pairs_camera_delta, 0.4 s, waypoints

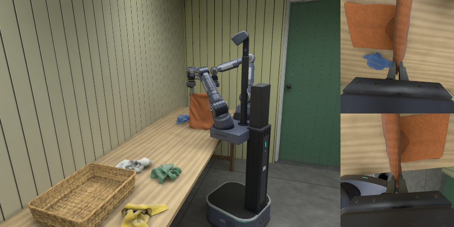R 407 -171 2264, 6 96 28, 41 -28 87, 8. L 207 -188 2355, 5 96 27, -41 27 -87, 7. Base. Camera 1612, -5 -96 -28

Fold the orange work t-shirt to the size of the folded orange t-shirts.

R: position x=+10 y=-7 z=+21 rotation rx=+0.0 ry=+0.6 rz=+0.1 grip=-2 | L: position x=+10 y=-7 z=+22 rotation rx=-0.1 ry=+0.5 rz=+0.1 grip=-3 | base forward=-7 left=+19 turn_left=+0.2
